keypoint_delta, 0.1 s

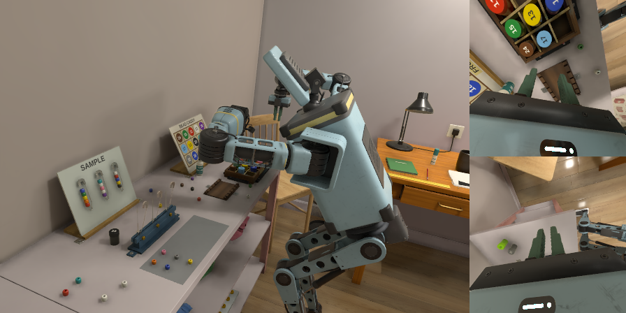R 272 495 1801, 0 100 1, 92 1 -39, 13. L 42 577 1357, -2 100 0, 44 1 -90, 42. Base. Camera 677, 3 38 93, 100 -8 0

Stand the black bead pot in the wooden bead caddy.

R500500500500500500500500500 L449501466499500497495501495 B500500500
